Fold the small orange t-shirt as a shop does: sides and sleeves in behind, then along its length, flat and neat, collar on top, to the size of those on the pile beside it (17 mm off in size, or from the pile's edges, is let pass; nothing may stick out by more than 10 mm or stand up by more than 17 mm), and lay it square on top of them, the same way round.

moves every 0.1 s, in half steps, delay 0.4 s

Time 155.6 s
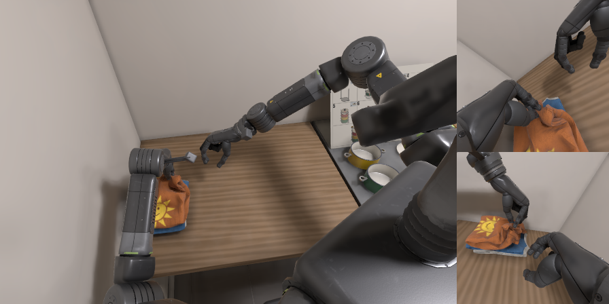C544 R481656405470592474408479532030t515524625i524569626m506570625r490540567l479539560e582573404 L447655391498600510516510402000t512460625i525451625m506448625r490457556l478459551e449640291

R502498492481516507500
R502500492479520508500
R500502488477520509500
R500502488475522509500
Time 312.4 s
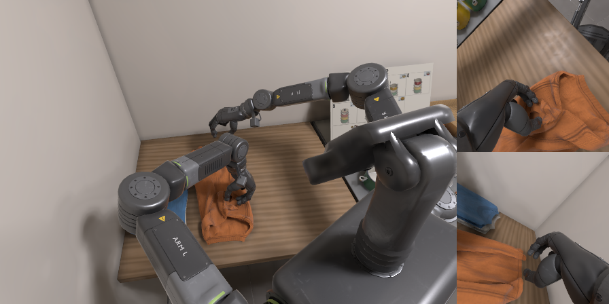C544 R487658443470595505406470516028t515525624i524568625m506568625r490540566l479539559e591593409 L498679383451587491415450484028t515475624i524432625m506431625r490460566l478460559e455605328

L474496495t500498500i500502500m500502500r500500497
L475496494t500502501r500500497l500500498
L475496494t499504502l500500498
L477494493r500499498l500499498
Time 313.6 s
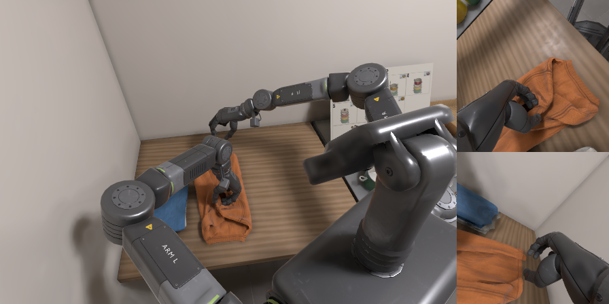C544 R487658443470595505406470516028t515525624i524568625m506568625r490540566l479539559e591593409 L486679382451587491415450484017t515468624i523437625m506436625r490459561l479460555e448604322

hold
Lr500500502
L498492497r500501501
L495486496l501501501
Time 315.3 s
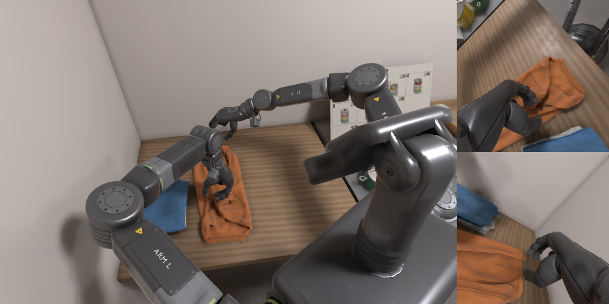C544 R487658443470595505406469516028t515525624i524568625m506568625r490540566l479539559e591593409 L480668381451587491414451485027t515474624i524432625m506432625r491460566l479461560e445600318

L498488497
hold
hold
hold
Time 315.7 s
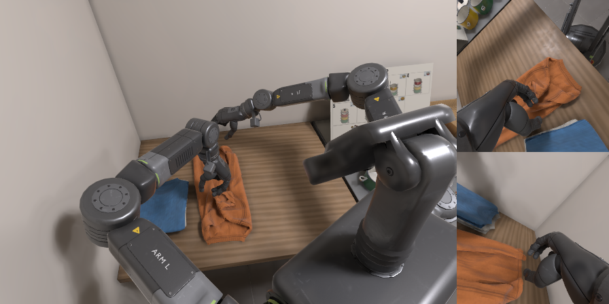C544 R487658443470595505406469516028t515525624i524568625m506568625r490540566l479539559e591593409 L478661381451587491414451485027t515474624i524432625m506432625r491460566l479461560e445596317

hold
B500500498
B500499487
B499499470
B499498452
B498497440
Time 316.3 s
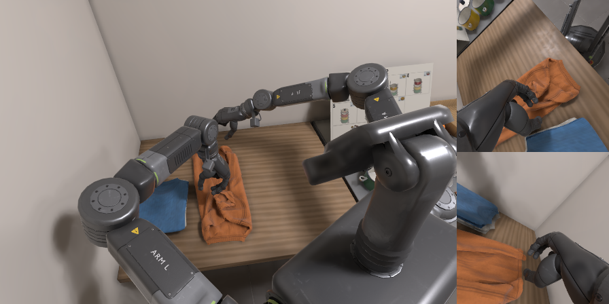C544 R487658443470595505406470516028t515525624i524568625m506568625r490540566l479539559e592593409 L478660380451587491414450485027t515474624i524432625m506432625r491460566l479461560e445595317

B498496434
B498497435
B498498442
B499498455
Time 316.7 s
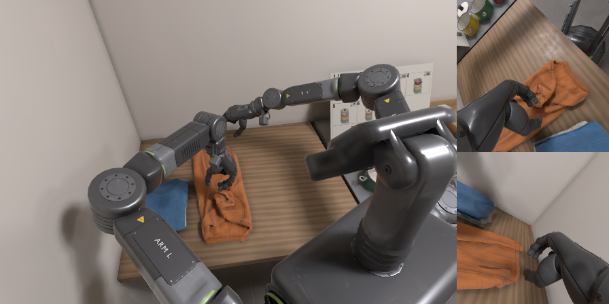C544 R499659448471595507407470523028t515525624i524568625m506568625r490540566l479539559e601593406 L486660386451587495413451491027t515474624i524432625m506432625r491460566l479461560e448595325

B499498473
L496498498
hold
hold
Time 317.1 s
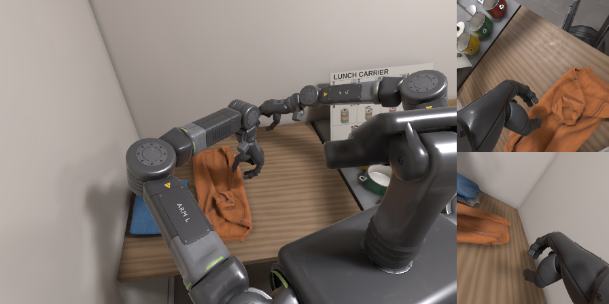C544 R532658456472595513413469540028t515525624i524568625m506568625r490540566l479539559e624593396 L507660398450587504414450508027t515474624i524432625m506432625r491460566l479461560e458595345

hold
hold
hold
hold
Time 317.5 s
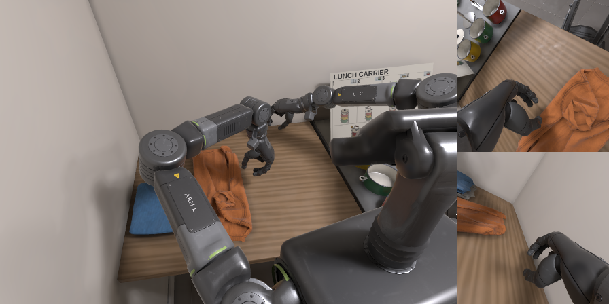C544 R540658456473595514415469544028t515525624i524568625m506568625r490540566l479539559e629593393 L512660400451587506414450512027t515474624i524432625m506432625r491460566l479461560e462595349

hold
L492498503499494498500
L485498507499488498500
L479498511500482496500
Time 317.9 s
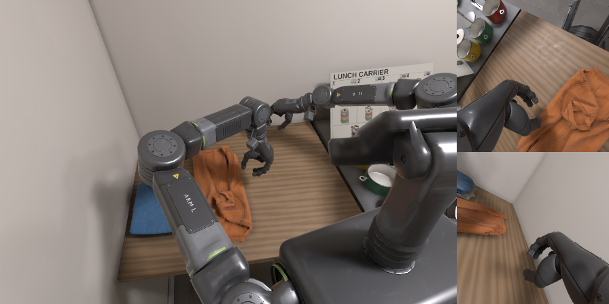C544 R540658456473595514415470544028t515525624i524568625m506568625r490540566l479539559e629593393 L512660400451587506414450511027t515474624i524432625m506432625r491460566l479461560e461595349

L477498512499480494500
L473498514499476494500
L470498516499474494500
L466498521499472491500
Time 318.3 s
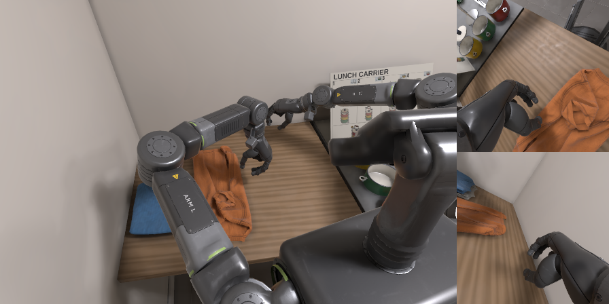C544 R540658456473595514415469544028t515525624i524568625m506568625r490540566l479539559e629593393 L511660401451587504413451509027t515474624i524432625m506432625r491460566l479461560e461596349

L463498523501470490500
L459498525501466490500
L457496526501464490500e486506492
L455498530500462488500e490504495
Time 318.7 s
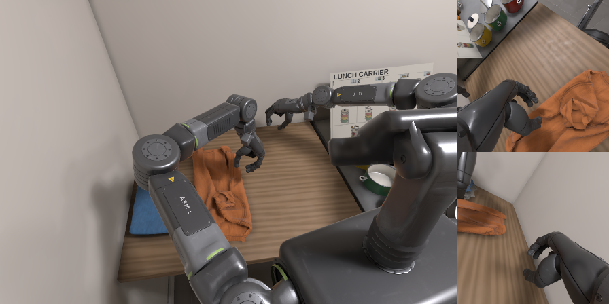C544 R540658456473595514415470544028t515525624i524568625m506568625r490540566l479539559e629593393 L506660404455589495411455494027t515474624i524432625m506432625r491460566l479461560e459597348

L454498533500462488500e489510493
L453498534502462487500e487516494
L453498534503460486500e486514492
L451496535503460486500
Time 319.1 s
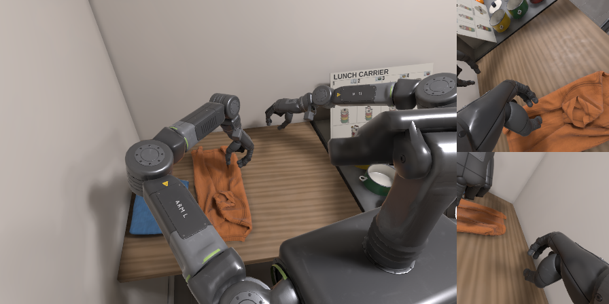C544 R540658456473595514415470544028t515525624i524568625m506568625r490540566l479539559e629593393 L499660409464592486412461474027t515474624i524432625m506432625r491460566l479461560e455599346

L451498535504460488500
L452500537503460486500
L453500538503462486500
L453502538506462487500
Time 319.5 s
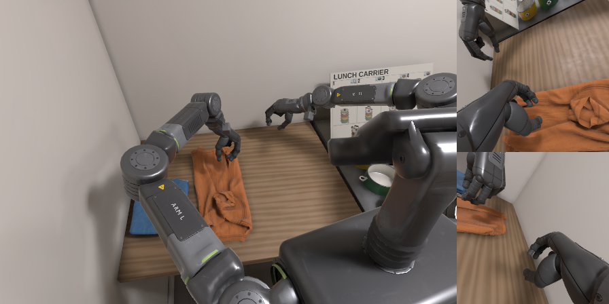C544 R540658456473595514415470544028t515525624i524568625m506568625r490540566l479539559e629593393 L490660415477595479418469451027t515474624i524432625m506432625r491460566l479461560e453601345

L455504537509462488500
L454506536509462488500
L457506536510464489500
L461508536510466489500
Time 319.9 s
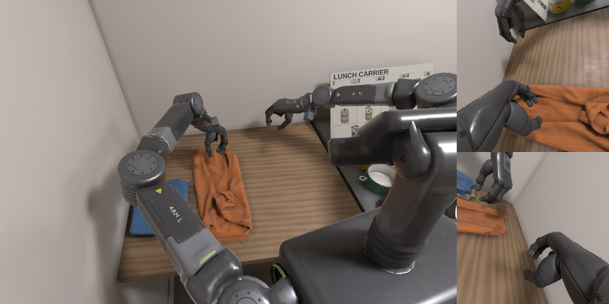C544 R540658456473595514415470544028t515525624i524568625m506568625r490540566l479539559e629593393 L481661423491597476431477431027t515474624i524432625m506432625r491460566l479461560e451604344

L464510534511468491500e497512499
L465510531511470491500e498510501
L467510530512472493500
L470508528512474493500
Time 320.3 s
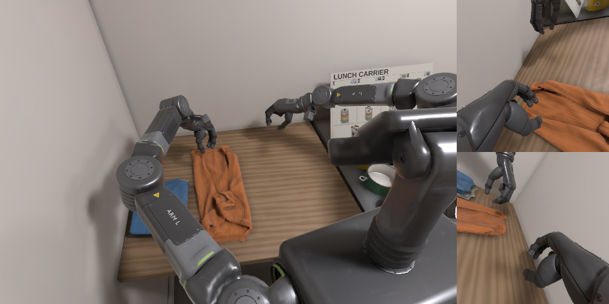C544 R540658456473595514415470544028t515525624i524568625m506568625r490540566l479539559e629593393 L473662430504598481449486415027t515474624i524432625m506432625r491460566l479461560e449607343

L474510526510476494500
L476508522509480495500
L479506520509482495500
L483506518507484496500
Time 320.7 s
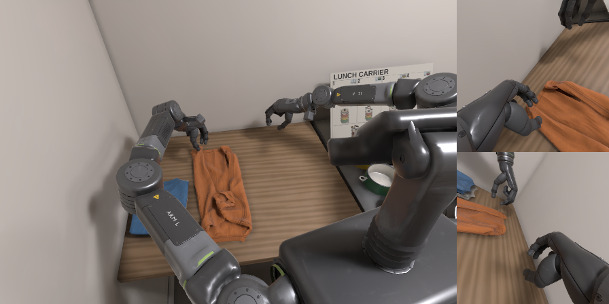C544 R540658456473595514415470544028t515525624i524568625m506568625r490540566l479539559e629593393 L467665437513599490466495406027t515474624i524432625m506432625r491460566l479461560e449610342

L485504514507486496500
hold
L497498502
hold
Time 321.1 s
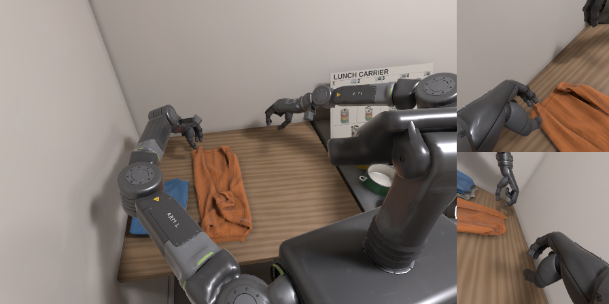C544 R540658456473595514415470544028t515525624i524568625m506568625r490540566l479539559e629593393 L463666442518598497479501402027t515474624i524432625m506432625r491460566l479461560e448612342

hold
hold
hold
hold
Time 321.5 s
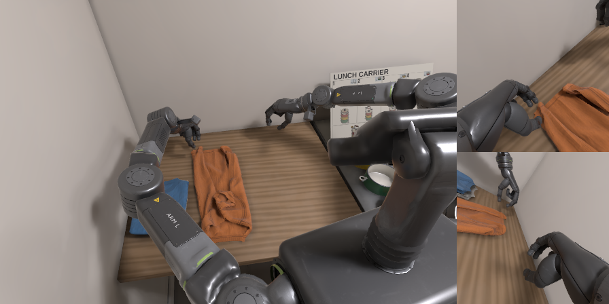C544 R540658456473595514415470544028t515525624i524568625m506568625r490540566l479539559e629593393 L461667444519598501483504401027t515474624i524432625m506432625r491460566l479461560e448613342

L502498496
hold
hold
L501496497
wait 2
R498496497
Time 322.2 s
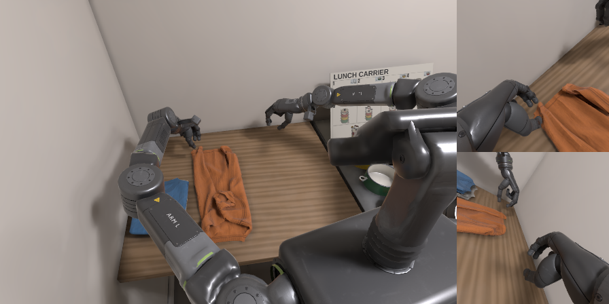C544 R540658456473595514415470544028t515525624i524568625m506568625r490540566l479539559e629593393 L461667444519598500483504401027t515474624i524432625m506432625r491460566l479461560e448613342

R486494492500500504500
R464486484500500512500
R437480473500502519500
R414472464501504525500
R397466451500506531500
R389464442496510535500
R385466432492514536500e452508511
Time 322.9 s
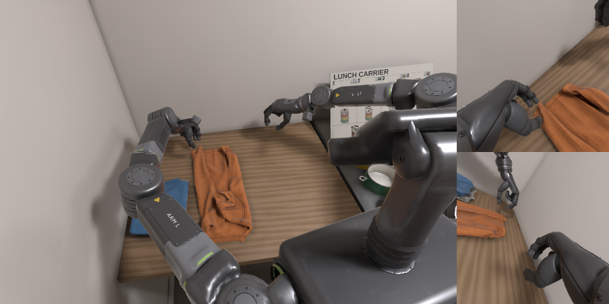C544 R537657455470594514416467544028t515525624i524568625m506568625r490540566l479539559e629593393 L461667444519598500483504401027t515474624i524432625m506432625r491460566l479461560e448613342

R387470424488520533500e448512511
R401484416484524524500e444518511
R415500409480528517500e444516509
R433516400476532508500e441520508
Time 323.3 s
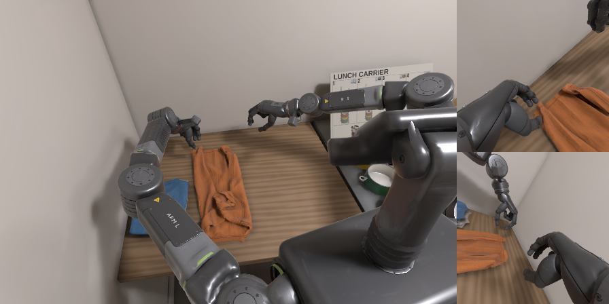C544 R518652447454587515426453547028t515525624i524568625m506568625r490540566l479539559e623593394 L461667444519598500483504401027t515474624i524432625m506432625r491460566l479461560e448613342

R454534395474532495500e442516505
R476546388472530485500e443516502
R494556384473526475500e443512500
R512556382476520468500e447512498
